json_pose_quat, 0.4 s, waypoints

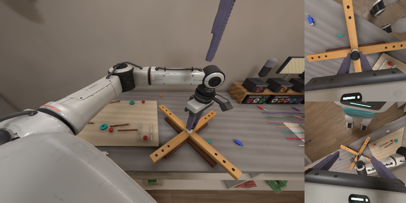R 372 7 474, 0 0 -100, 0 100 0, 128. L 503 69 117, 0 0 -100, -94 34 0, 34. Base. Head 36 40. Camera 139 49 528, 62 44 -64, 58 -81 0
{"right": {"position": [0.372, 0.007, 0.474], "rotation": [0.000, 0.000, 1.000, 0.000], "gripper": 0.128}, "left": {"position": [0.503, 0.069, 0.117], "rotation": [0.000, -0.576, 0.817, 0.000], "gripper": 0.034}, "base": [0.000, 0.000, 0.000], "head": [0.620, 0.700]}

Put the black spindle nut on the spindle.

{"left": {"position": [0.502, 0.070, 0.107], "gripper": 0.000}}
